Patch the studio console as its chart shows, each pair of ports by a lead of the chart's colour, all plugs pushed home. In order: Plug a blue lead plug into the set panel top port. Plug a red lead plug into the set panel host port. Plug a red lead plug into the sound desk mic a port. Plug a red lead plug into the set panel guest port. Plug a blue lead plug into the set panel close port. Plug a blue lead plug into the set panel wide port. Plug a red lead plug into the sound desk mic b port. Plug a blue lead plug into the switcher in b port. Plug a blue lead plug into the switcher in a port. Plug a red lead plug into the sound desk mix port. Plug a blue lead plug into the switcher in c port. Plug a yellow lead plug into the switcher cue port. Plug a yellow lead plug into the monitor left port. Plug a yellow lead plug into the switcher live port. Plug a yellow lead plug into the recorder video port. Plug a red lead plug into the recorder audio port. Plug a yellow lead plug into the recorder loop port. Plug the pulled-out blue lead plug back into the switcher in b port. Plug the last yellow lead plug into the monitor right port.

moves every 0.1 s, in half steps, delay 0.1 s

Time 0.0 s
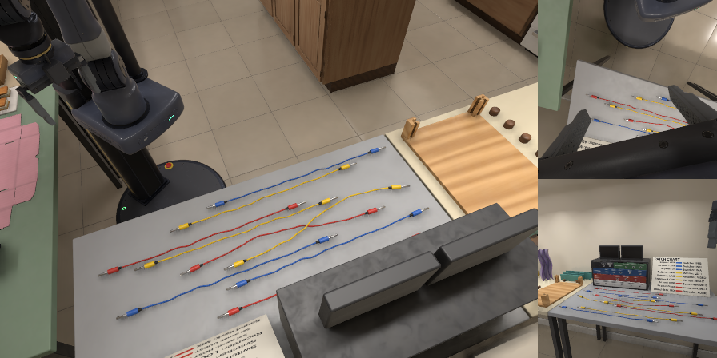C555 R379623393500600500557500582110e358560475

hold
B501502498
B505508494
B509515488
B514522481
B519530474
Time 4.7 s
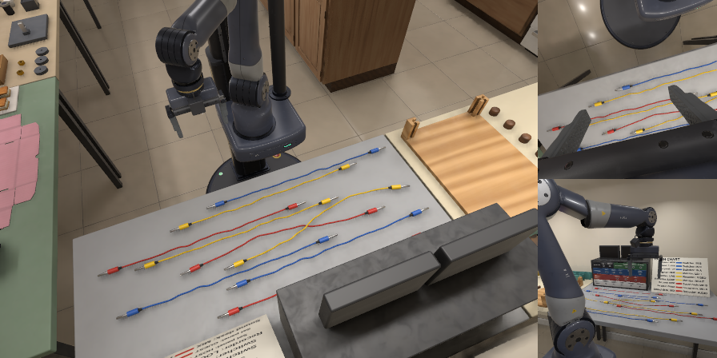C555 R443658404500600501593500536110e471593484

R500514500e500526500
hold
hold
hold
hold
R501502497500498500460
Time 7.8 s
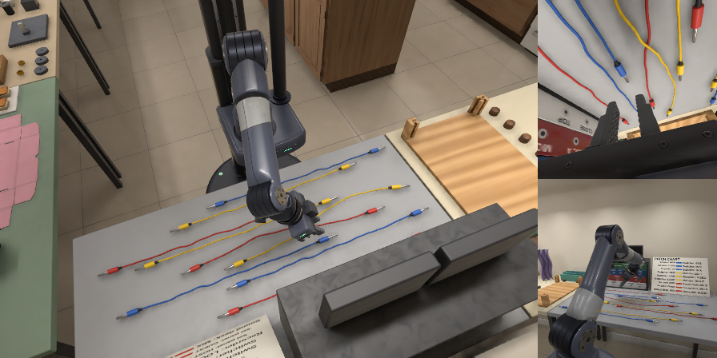C555 R518701353554583516472500596025e475615419

hold
R498498501
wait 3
R499498503
R499496503
hold
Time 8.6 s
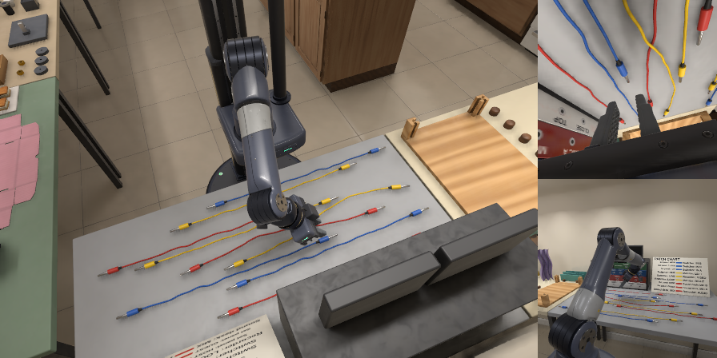C555 R518702353555582517470500595025e475616418

R498498501
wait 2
R504522503500498500496
R506544504500496500500
R509554504500496500500
R509552504500496500500
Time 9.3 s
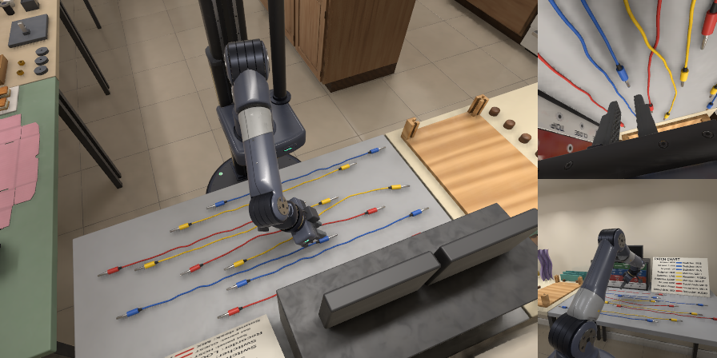C555 R519708353554582518468500595021e477618415

R509548504500496500500
R508542503500496500500
R506532504
R504524504
R502518504
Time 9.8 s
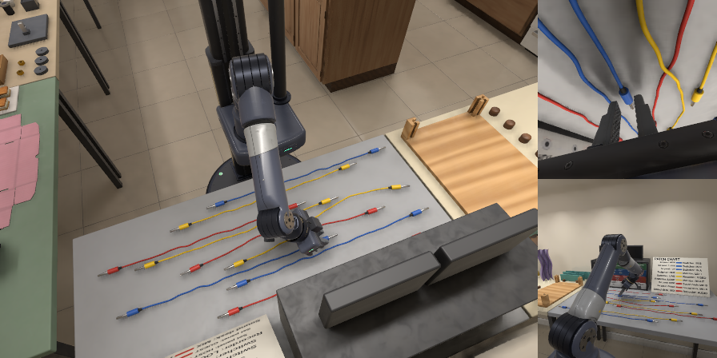C555 R521720354554582520465500594021e478623411

R501510502
hold
hold
R498498501498500501479
hold
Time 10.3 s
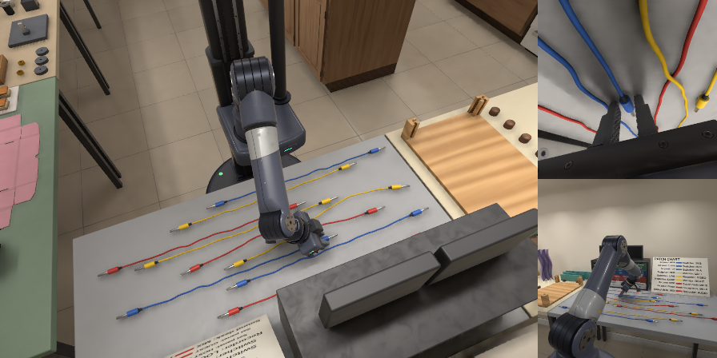C555 R522722354554582520465500594021e479623410

hold
R501500502
hold
hold
R501486502502510499500
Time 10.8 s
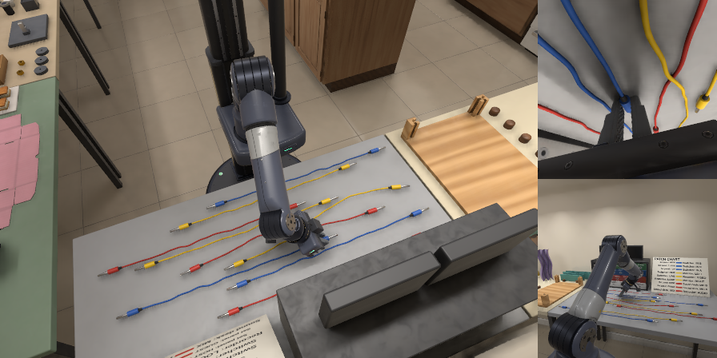C555 R522722354553582520465500594012e479623410

R503474501502522499500
R502470499500530500500
R504476498497534499500
R505476497499538498500
R509476495500538500500
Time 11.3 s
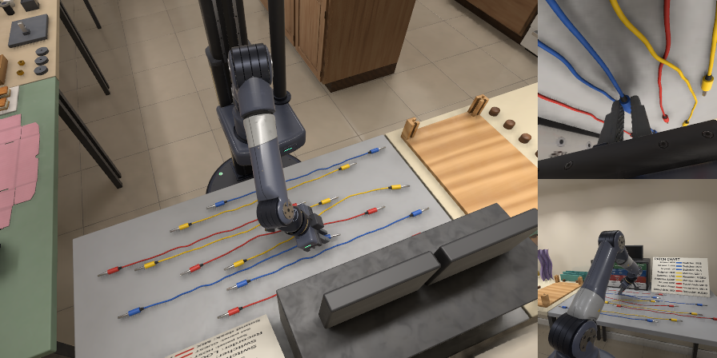C555 R523716354557582506489500599012e478616418

R514478493500536500500
R519478493500536500500
R522484491500538500500
R524488490500538500500
R525494487500536500500
